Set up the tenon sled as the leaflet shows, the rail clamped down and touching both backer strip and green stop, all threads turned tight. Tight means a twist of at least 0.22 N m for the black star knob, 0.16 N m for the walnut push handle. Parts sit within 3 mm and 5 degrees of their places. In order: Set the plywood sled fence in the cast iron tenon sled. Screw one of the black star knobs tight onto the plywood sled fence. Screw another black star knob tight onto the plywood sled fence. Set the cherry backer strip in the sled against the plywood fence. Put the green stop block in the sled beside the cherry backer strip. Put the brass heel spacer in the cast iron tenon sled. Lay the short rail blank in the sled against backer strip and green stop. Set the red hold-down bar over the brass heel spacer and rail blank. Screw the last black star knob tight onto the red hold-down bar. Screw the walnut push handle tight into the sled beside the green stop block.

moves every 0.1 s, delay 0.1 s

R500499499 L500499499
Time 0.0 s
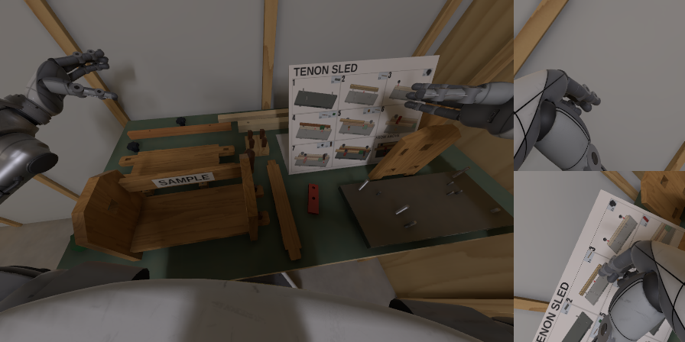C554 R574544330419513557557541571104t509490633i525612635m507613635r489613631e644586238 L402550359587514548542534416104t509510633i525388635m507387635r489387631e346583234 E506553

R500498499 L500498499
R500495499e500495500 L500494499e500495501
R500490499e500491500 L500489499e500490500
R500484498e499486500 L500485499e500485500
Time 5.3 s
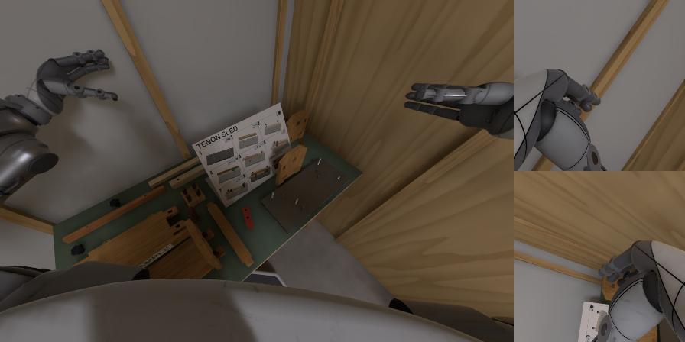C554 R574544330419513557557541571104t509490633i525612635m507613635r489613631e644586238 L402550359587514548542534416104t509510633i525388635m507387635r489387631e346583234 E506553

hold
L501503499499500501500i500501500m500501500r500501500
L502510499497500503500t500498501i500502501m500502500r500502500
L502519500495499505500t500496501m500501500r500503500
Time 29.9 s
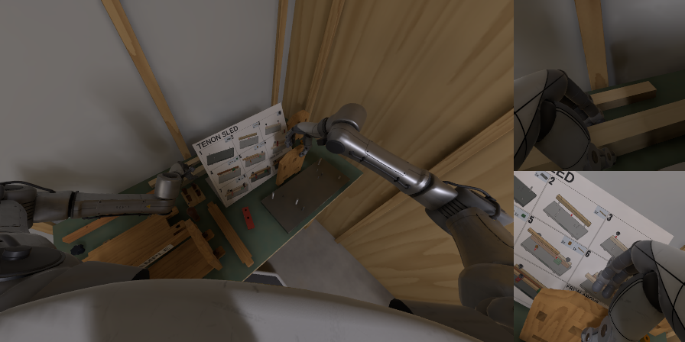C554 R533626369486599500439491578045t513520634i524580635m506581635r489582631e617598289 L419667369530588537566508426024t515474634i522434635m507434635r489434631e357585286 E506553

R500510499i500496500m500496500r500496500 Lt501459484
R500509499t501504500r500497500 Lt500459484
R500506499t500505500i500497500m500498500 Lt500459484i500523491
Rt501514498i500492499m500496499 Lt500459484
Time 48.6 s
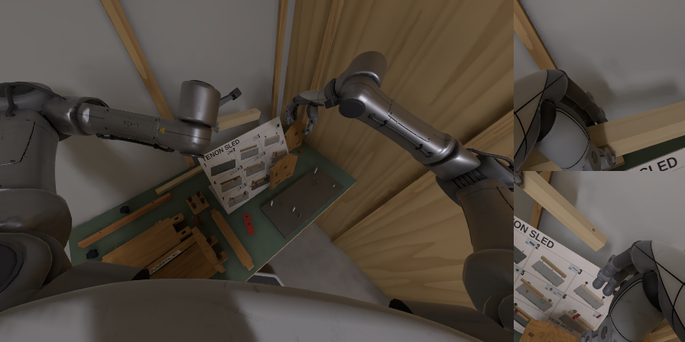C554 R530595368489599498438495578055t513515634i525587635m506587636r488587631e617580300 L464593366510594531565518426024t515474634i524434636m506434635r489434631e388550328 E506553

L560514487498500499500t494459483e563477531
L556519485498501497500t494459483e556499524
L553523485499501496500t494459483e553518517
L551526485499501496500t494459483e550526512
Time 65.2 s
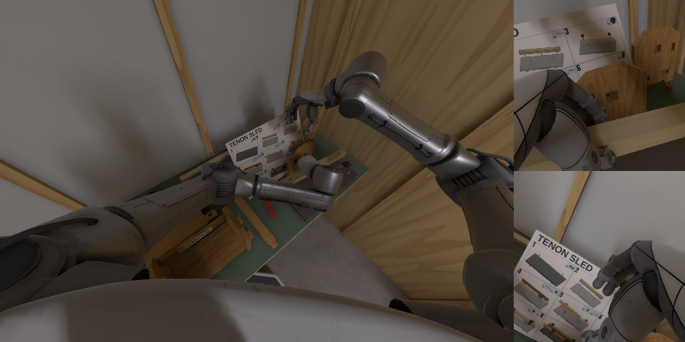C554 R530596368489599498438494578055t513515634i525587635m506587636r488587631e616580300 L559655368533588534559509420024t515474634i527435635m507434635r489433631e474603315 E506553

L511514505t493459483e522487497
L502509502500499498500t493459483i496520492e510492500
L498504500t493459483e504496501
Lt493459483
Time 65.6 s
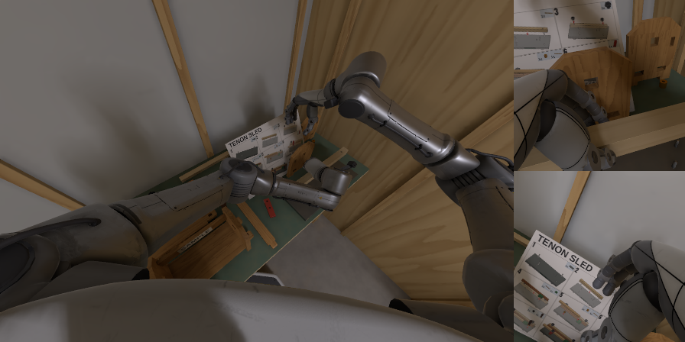C554 R529596368489599498438494578055t513515634i525587635m506587636r488587631e616580300 L565661370535586536564506423024t515474634i525434636m507434635r489433631e479599315 E506553

Lt493459483i497521491
Lt493459483
Lt493459483
Lt493459483i496520492
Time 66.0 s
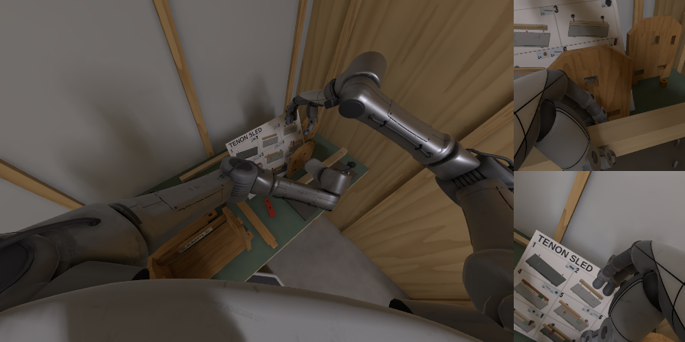C554 R529596368489599498438494578055t513515634i525587635m506587636r488587631e616580300 L565662370535586536564506423024t515474634i526435635m507434635r489433631e479599315 E506553

L497497499t493459483
L496496499t493459483
Lt493459483i497521491
L498498499t493459483r500505498
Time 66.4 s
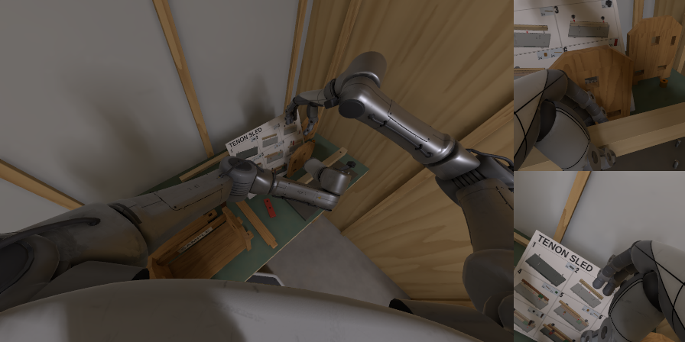C554 R529596368489599498438494578055t513515634i525587635m506587636r488587631e616580300 L564661370535586536564506423024t515474634i525434636m507434635r489433631e478599315 E506553

Lt493459483
Lt493459483i496520492
L498498499t493459483
L496499501t493459483e500497502
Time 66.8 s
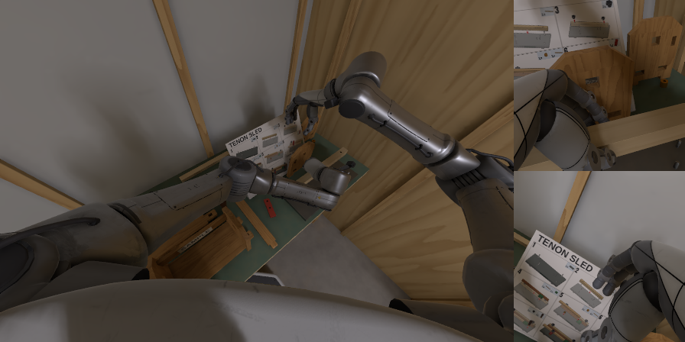C554 R529596368489599498438494578055t513515634i525587635m506587636r488587631e616580300 L564661370535586536564506423024t515474634i526435636m507434635r489433631e478599315 E506553

L494501504501500499500t493459483i497521491e499494505
L493502506t493459483e499494505
L493502506t493459483e499496504
L492501505t493459483i495519492e498498503
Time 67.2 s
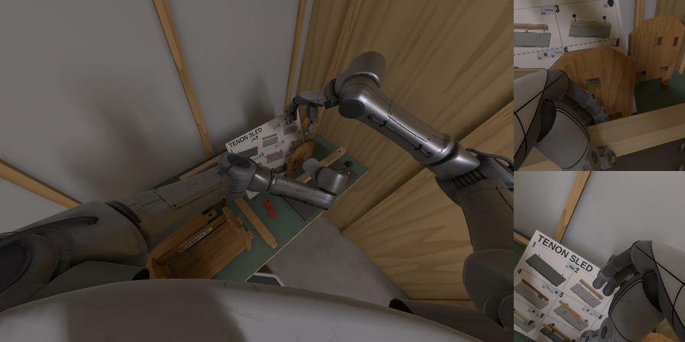C554 R529596368489599498438494578055t513515634i525587635m506587636r488587631e616580300 L562663372536586537564506423023t515474634i528435635m507434635r489433631e477597317 E506553

L493501505t493459483i495518492e498500502
L494501504t493459483i495519492e499501501
L494501503t493459483i496520492e500501500
Lt493459483e501500500
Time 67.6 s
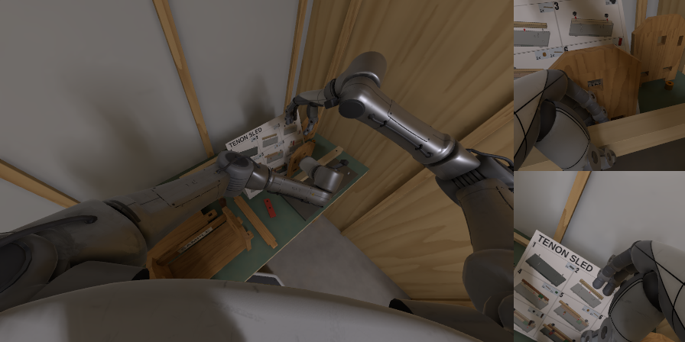C554 R529595368489599498438494578055t513515634i525587635m506587636r488587631e616580300 L560664375536586537564506423024t515474634i526435635m507434635r489433631e476597318 E506553

Lt493459483
Lt493459483r500505499
Lt493459483
L499499499t493459483
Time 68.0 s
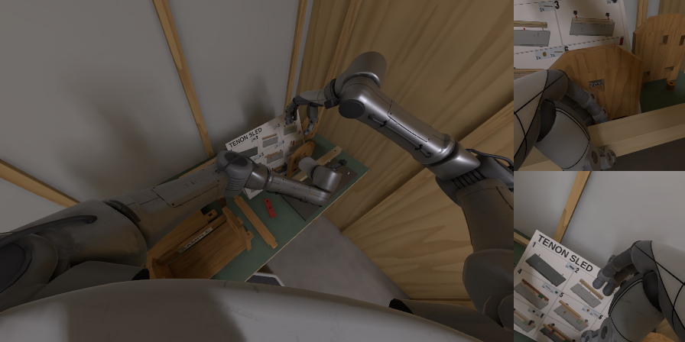C554 R529596368489599498438494578055t513515634i525587635m506587636r488587631e616580300 L560664375536586537564506423024t515474634i526434636m507434635r489433631e476597318 E506553

L499502499501499499500t493459483
L499505499501499498500t493459483r500506498
L499506499t493459483i496521491
L498505499t493459483
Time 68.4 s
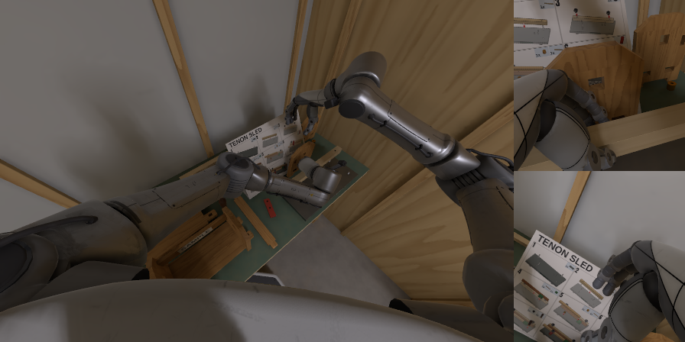C554 R529596368489599498438494578055t513515634i525587635m506587636r488587631e616580300 L560666375537585538565506424024t515474634i526434636m507434635r489433631e476599317 E506553

L498502499t493459483
Lt493459483i495520492
Lt493459483
Lt493459483
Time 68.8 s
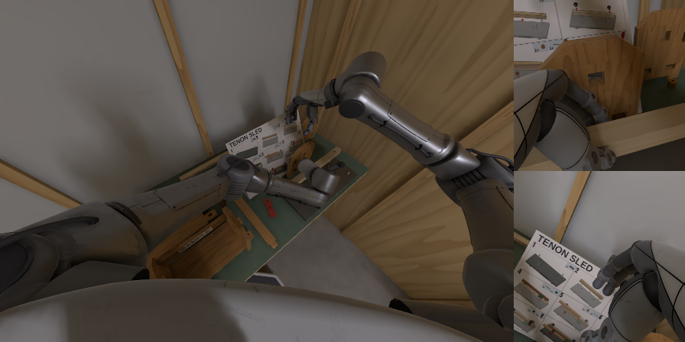C554 R529596368489599498438494578055t513515634i525587635m506587636r488587631e616580300 L560668375537585538565506424024t515474634i526434635m507434635r489433631e476599316 E506553

L499500498t493459483i497521491
L499505499500500500500t493459483i497522491
L499512499t493459483i496521491
L498518499t493459483
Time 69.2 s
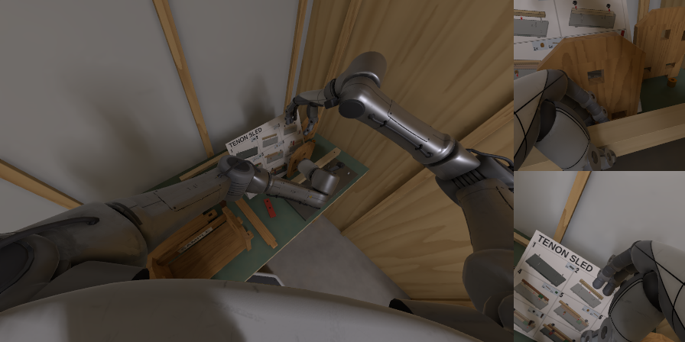C554 R529596368489599498438494578055t513515634i525587635m506587636r488587631e616580300 L560669375537585537565506424024t515474634i527435636m507434635r489433631e477600316 E506553

L498520499t493459483
L498516498t493459483i497522490
L498509499t493459483
Lt493459483
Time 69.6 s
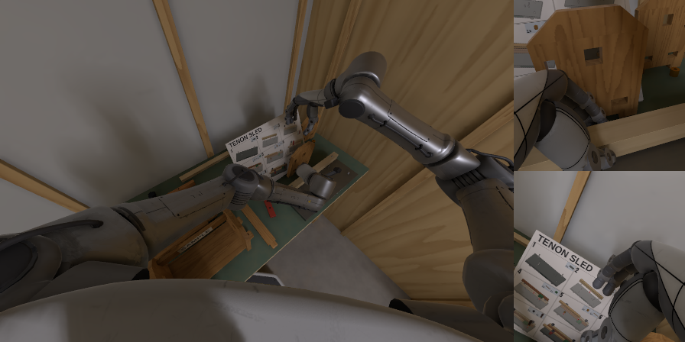C554 R529596368489599498438494578055t513515634i525587635m506587636r488587631e616580300 L560678375536585537564506424024t515474634i524434635m507434635r489433631e480604310 E506553

Lt493459483r500504499
Lt493459483
Lt493459483
L499500499t496475492i499513495m500507497r500503499
Lt499496499i500502499m500501499r500501500
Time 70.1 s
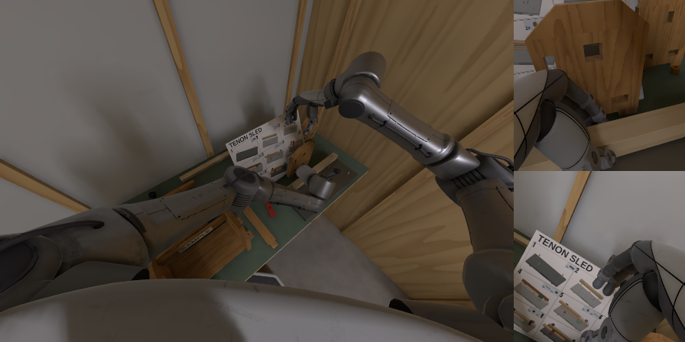C554 R530596368489599498438494578055t513515634i525587635m506587636r488587631e616580300 L560678376536585537564506424024t515474634i525435635m507434635r490434631e481604310 E506553

Lt500501500i500499500m500499500r500499500
hold
Lt500499500i499499500m500499500r500498500
Lt500499500i500499500m500499500r500498501
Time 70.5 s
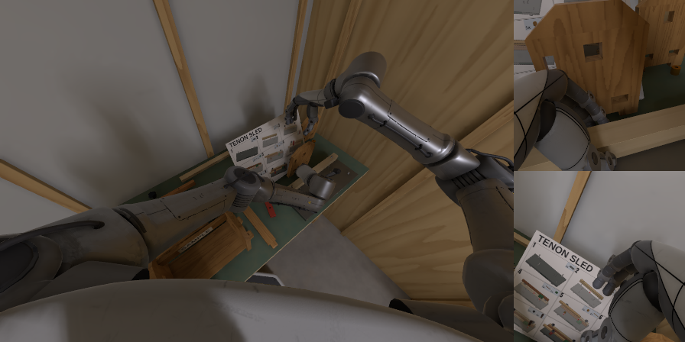C554 R530596368489599498438494578055t513515634i525587635m506587636r488587631e616580300 L560678376536585537565506424029t514477634i525433635m507432635r490433630e481604310 E506553

Lt500502499i500496500m500496500r500494501
L498500499t499504499i500491500m500491500r500491501
L498500499t500502500r499488501
Lt500499501r499494500
Lt501496501r499498500
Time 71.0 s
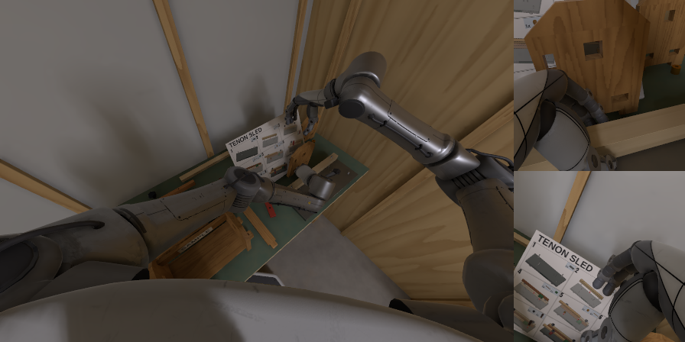C554 R529596368489599498438494578055t513515634i525587635m506587636r488587631e616580300 L560679375537585537565506424040t514480633i525424635m507424635r489423632e481604310 E506553

Lt501496500
Lr500501500
Lt500498500
Lt500497500
L498497499
L499492499e500494505
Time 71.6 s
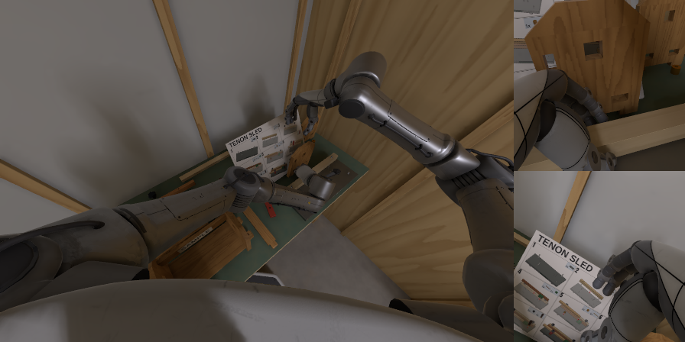C554 R529596368489599498438494578055t513515634i525587635m506587636r488587631e616580300 L560678375537585537565506424037t514476634i525424635m507423635r489423631e480604310 E506553

L499486498
L500481497t500498500
L501477496
L506475491t500501500
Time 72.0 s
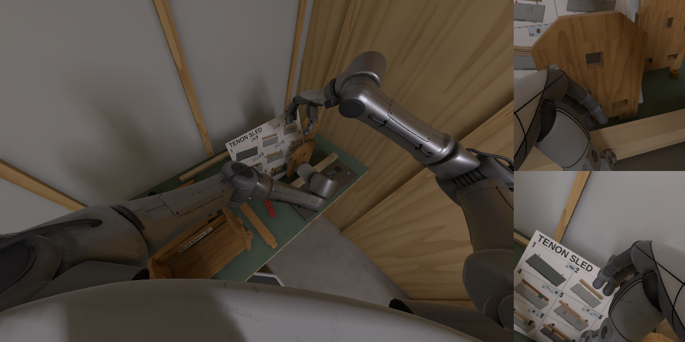C554 R529595368489599498438494578055t513515634i525587635m506587636r488587631e616580300 L560673375537585538565506424035t514475634i525424635m507423635r489423631e479602313 E506553

L510473485t500501500
L512471482e506488505
L511474483
L508481488
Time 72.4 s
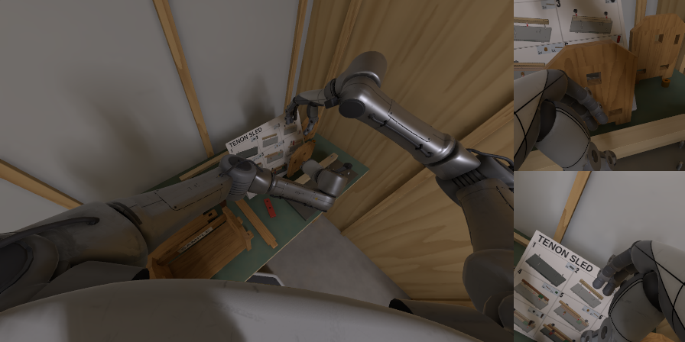C554 R530595368489599498438494578055t513515634i525587635m506587636r488587631e616580300 L564662370537585538565506424035t514475634i525424635m507423635r489423631e479598316 E506553

L504489493
L501495496
hold
hold
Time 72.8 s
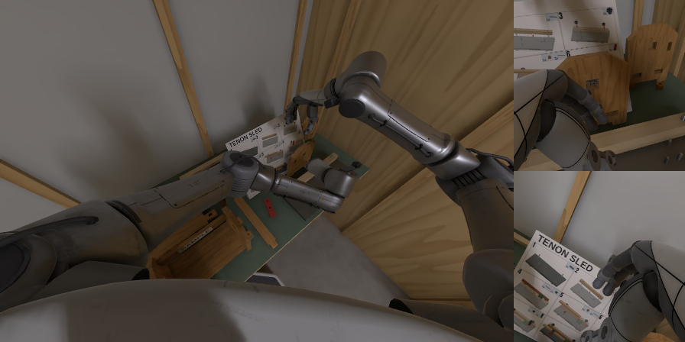C554 R529595368489599498438494578055t513515634i525587635m506587636r488587631e616580300 L567657366537585537565506424035t514475634i525424635m507423635r489423631e480596317 E506553

hold
L499492499
L497485499500501501500
L489479497502506504500
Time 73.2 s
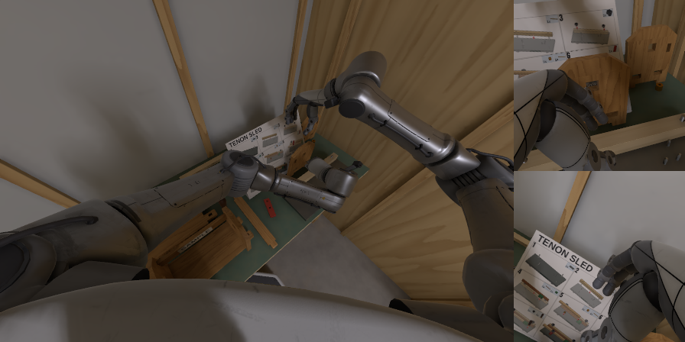C554 R529595368489599498438494578055t513515634i525587635m506587636r488587631e616580300 L566654366536585537564506423035t514475634i525424635m507423635r489423631e479595318 E506553

L479477495504512507500e473485523
L466480493505520511500e457480530
L454485491507527515500e445475533
L446487489508531518500e438468532
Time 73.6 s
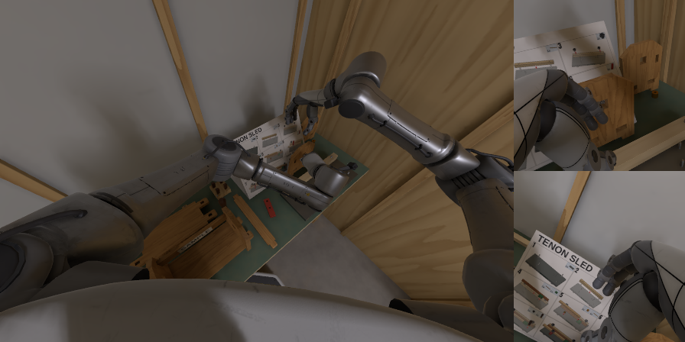C554 R529596368489599499438494578055t513515634i525587635m506587636r488587631e616580300 L553646364533588535539521410035t514475634i525424635m507423635r489423631e461587330 E506553

L443486487507533519500e437461528
L440483488506532518500e435454523
L439480491505528515500e435451516
L439476494503523512500e435449509
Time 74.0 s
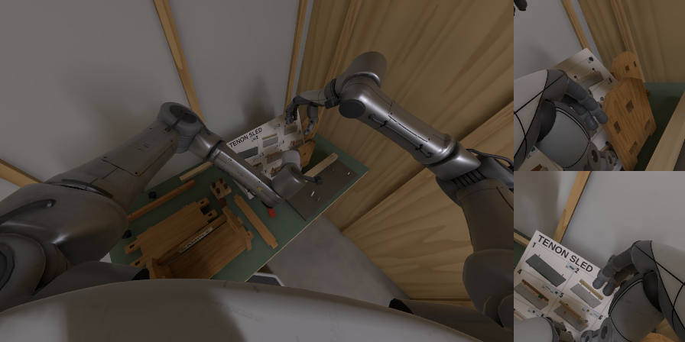C554 R530596368489599498438494578055t513515634i525587635m506587636r488587631e616580300 L529640359525591532490535407035t514475634i525424635m507423635r489423631e435569339 E506553

L440473497502517509500e435453501
L441470500501511506500e437456494
L442468502501506503500e437460487
L444466504e440462482
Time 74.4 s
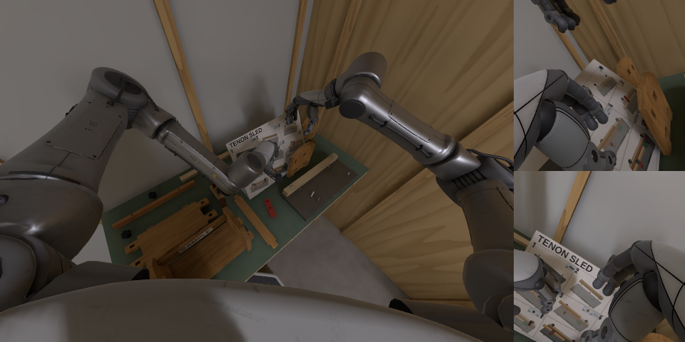C554 R530596368489599498438494578055t513515634i525587635m506587636r488587631e617580299 L508629359522593531471536411035t514475634i525423635m507423635r489423631e415555339 E506553

L445464506500498499500e442466476
L446463508500495497500e445467471
L447462509500494497500e446469466
L448462510500494497500e451469462
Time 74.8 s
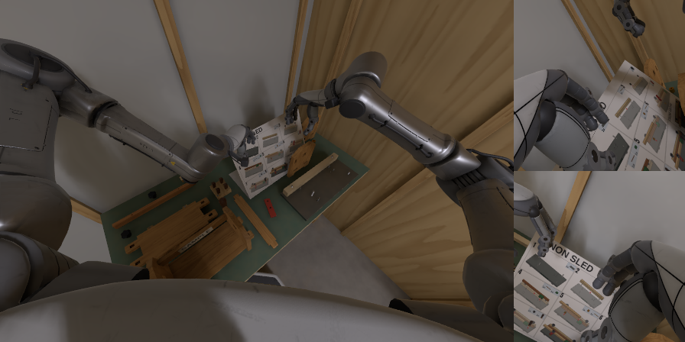C554 R530595368489599498438494578055t513515634i525587635m506587636r488587631e617580300 L482612362524592532476538411035t514475634i525423635m507423635r489423631e384537325 E506553

L447464513500494497500e452472457
L448471520501497499500e459477457
L452480528502502501500e467484461
L467499539504509504500e484497481
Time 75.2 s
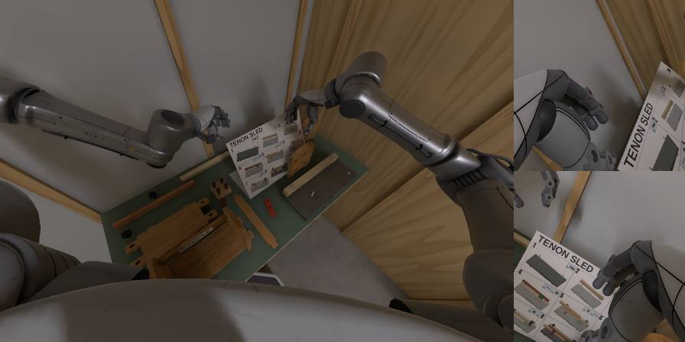C554 R530595368489599499438494578055t513515634i525587635m506587636r488587631e617580300 L461600372524591534480539410035t514475634i524423635m507423635r489423631e367527308 E506553

L483518545505514508500
L497527540504515509500
L506526529503513507500
L508519517503509504500
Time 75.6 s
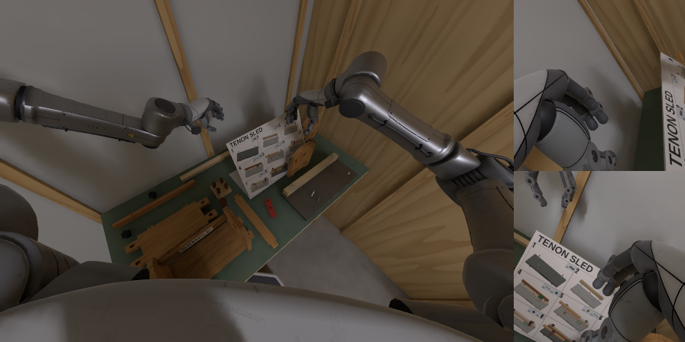C554 R530596368489599498438495578055t513515634i525587635m506587636r488587631e617580299 L457609388521592534458540419035t514475634i524423635m507423635r489423631e368532310 E506553

L506510508502505502500
L503504501501502501500
L502500499
hold
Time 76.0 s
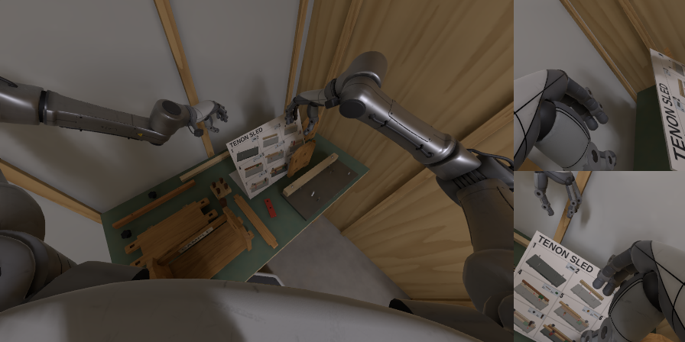C554 R530595368489599499438494578055t513515634i525587635m506587636r488587631e617580300 L458612390521591535453541422035t514475634i524423635m507423635r489423631e369535312 E506553

hold
L501500499
hold
L501499498
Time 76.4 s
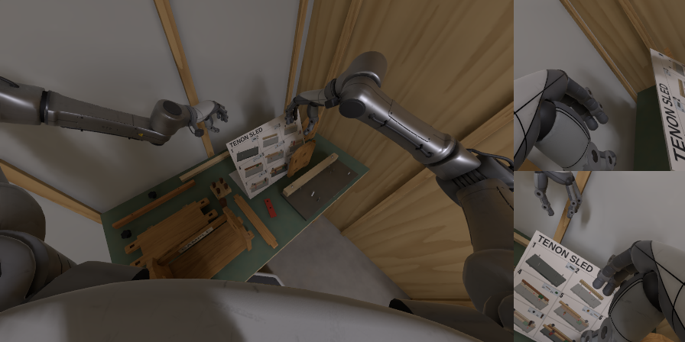C554 R530595368489599498438495578055t513515634i525587635m506587636r488587631e617580300 L458612391521591535453541421035t514475634i524423635m507423635r489423631e369536312 E506553

L502499498
hold
hold
hold
B500500501
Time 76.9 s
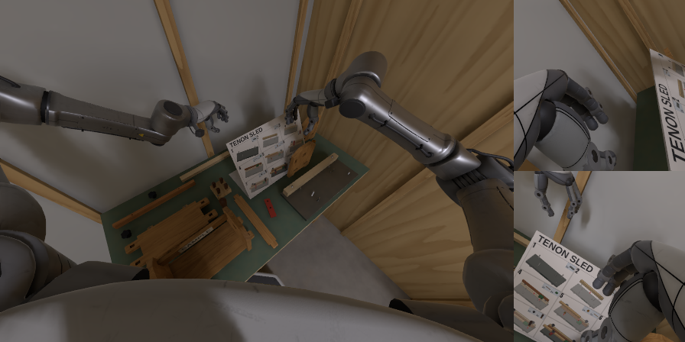C554 R530595368489599498438494578055t513515634i525587635m506587636r488587631e617580300 L459612390521591535453541421035t514475634i524423635m507423635r489423631e369536313 E506553

B499500504
B498501507
B498501511
L500499498 B497502514
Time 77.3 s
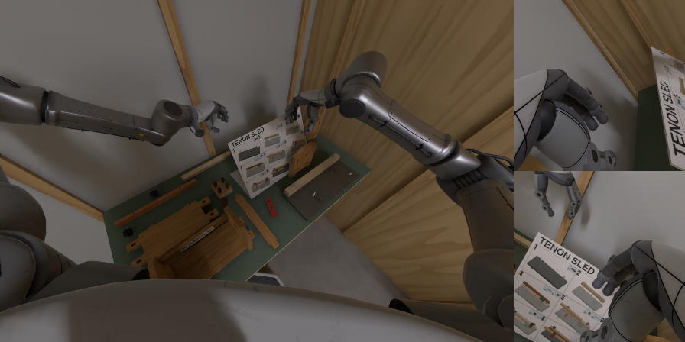C554 R530595368489599498438494578055t513515634i525587635m506587636r488587631e617580300 L459612390521591535453541422035t514475634i524423635m507423635r489423631e369536313 E506553

B497502515
B497502515
B497501513
B498501511
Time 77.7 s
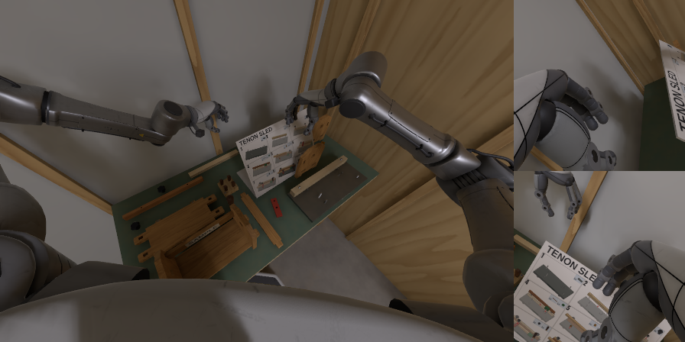C554 R530595368489599498438495578055t513515634i525587635m506587636r488587631e618580299 L459612390521591535453541421035t514475634i524423635m507423635r489423631e370536314 E506553

B499501507
hold
hold
hold
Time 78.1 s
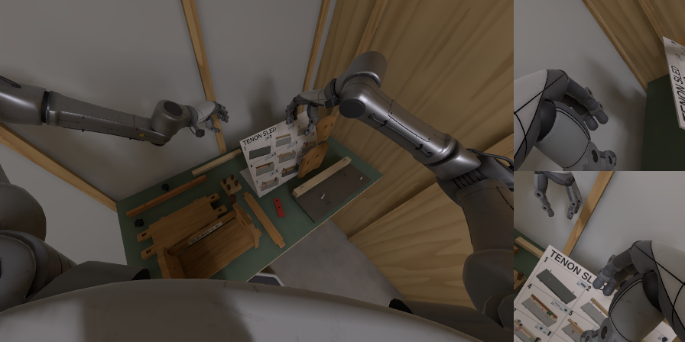C554 R530595368489599498438495578055t513515634i525587635m506587636r488587631e617580300 L459612391521591535453541422035t514475634i524423635m507423635r489423631e370536313 E506553

hold
hold
hold
hold
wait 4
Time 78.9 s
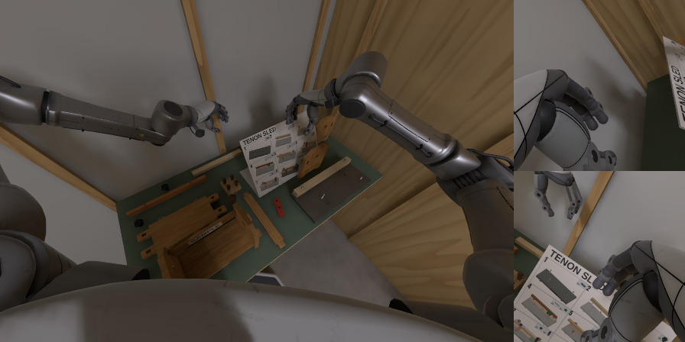C554 R530595368489599498438494578055t513515634i525587635m506587636r488587631e617580300 L459612390521591535453541421035t514475634i524423635m507423635r489423631e370536313 E506553

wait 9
L497496498500499500500
L492493498500498500500
L485487497500497500500
L477481496500495500500
L469475495500493500500
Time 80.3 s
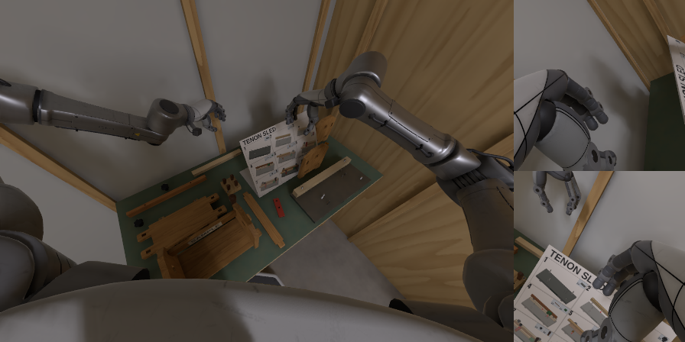C554 R530595368489599498438494578055t513515634i525587635m506587636r488587631e617580299 L454609390520591535456541420035t514475634i524423635m507423635r489423631e366532308 E506553

L465472494500492500500
L468474495500493500500e489479478
L473478496500494501500
L482485497500496501500
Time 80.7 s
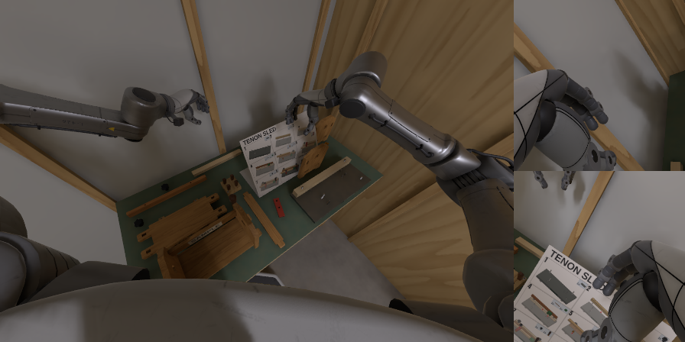C554 R530595368489599499438494578055t513515634i525587635m506587636r488587631e617580300 L440598389516591538465541416035t514475634i524423635m507423635r489423631e360523298 E506553

L490491498
L496495499500499500500
hold
hold
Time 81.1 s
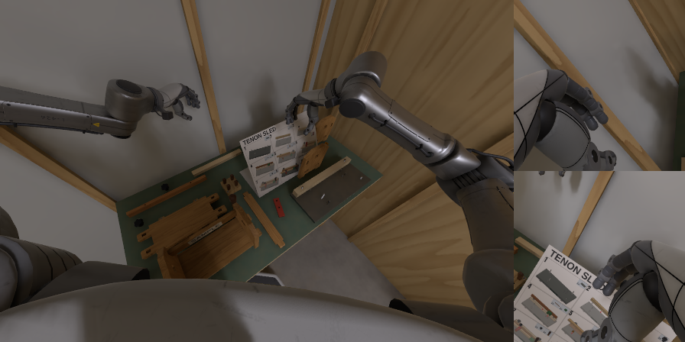C554 R530595368489599498438495578055t513515634i525587635m506587636r488587631e617580300 L435595388515591538467541415035t514475634i524423635m507423635r489423631e359522295 E506553

hold
L501499498 B500497500
B500488500
B499474500
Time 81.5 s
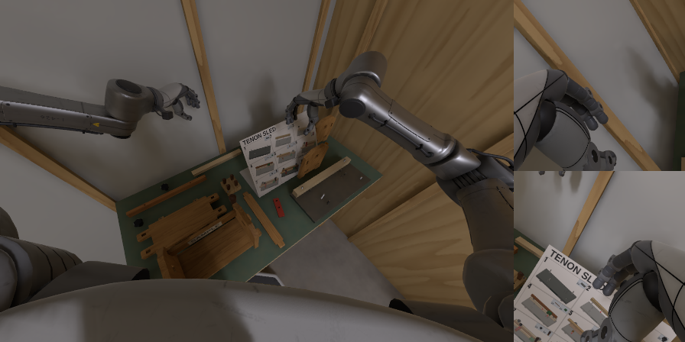C554 R530595368490599498438495578055t513515634i525587635m506587636r488587631e619580300 L436595388515591538468541415035t514475634i524423635m507423635r489423631e361522295 E506553

B499461500
B499451500
B498443500
B498438500
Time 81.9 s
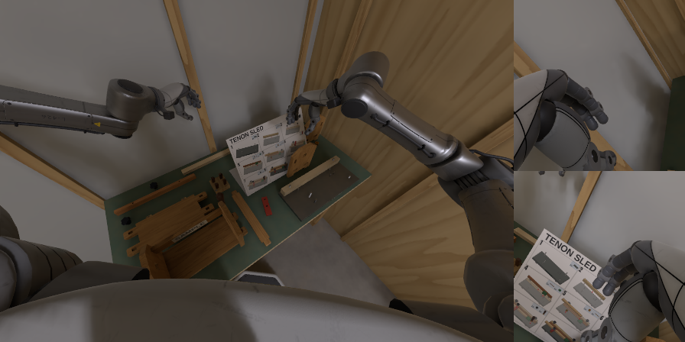C554 R531595368489599498438494578055t513515634i525587635m506587636r488587631e618580299 L437595388515591538467541415035t514475634i524423635m507423635r489423631e360522295 E506553

B498437500
B498438500
B499443500
B499451500
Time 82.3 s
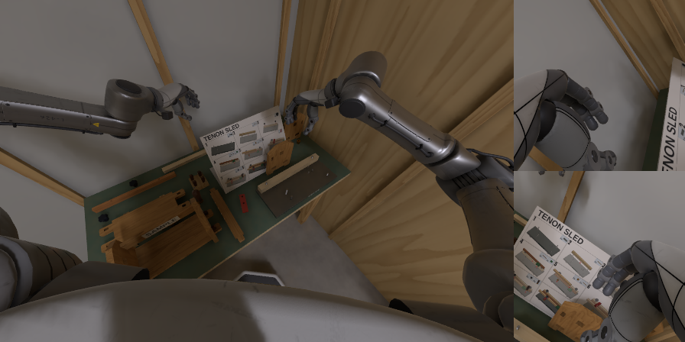C554 R530595368489599499438494578055t513515634i525587635m506587636r488587631e616580300 L435595388514591538467541415035t514475634i524423635m507423635r489423631e358522295 E506553

B499461499
B499474499
B500487500
hold
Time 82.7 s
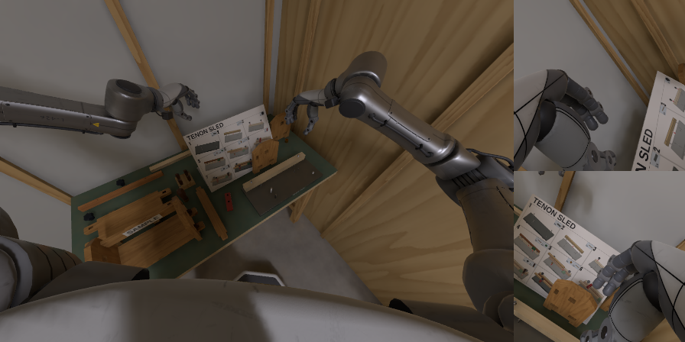C554 R529595368489599499438494578055t513515634i525587635m506587636r488587631e614580300 L435594388514591538467541415035t514475634i524423635m507423635r489423631e356522295 E506553

hold
hold
hold
hold
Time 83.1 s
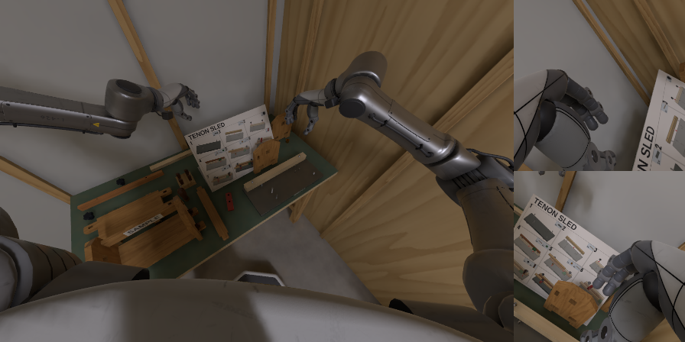C554 R530595368490599498438495578055t513515634i525587635m506587636r488587631e618580300 L436595388515591538468541415035t514475634i524423635m507423635r489423631e360522295 E506553

hold
hold
hold
hold
